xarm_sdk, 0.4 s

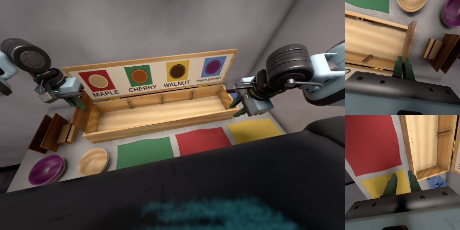R 358 -303 201, 20 0 -98, 98 0 20, 30. L 510 297 185, 0 0 -100, 1 100 0, 5. Base. Head -12 55. Camera 145 -14 553, 56 -11 -82, -20 -98 0
right.set_servo_cartesian([357.9, -302.8, 200.6, 168.4, 0.1, 89.9])
right.set_gripper_position(229)
left.set_servo_cartesian([509.7, 296.8, 184.9, 179.9, -0.2, 179.5])
left.set_gripper_position(41)
base.move(0.0, 0.0, 0.0)
head.move(-11.5, 55.4)

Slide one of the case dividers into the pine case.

right.set_servo_cartesian([358.1, -302.6, 200.7, 168.4, 0.1, 89.9])
left.set_servo_cartesian([515.5, 208.6, 182.0, 180.1, -0.2, 179.5])
left.set_gripper_position(1)
base.move(0.1, 0.0, 0.0)
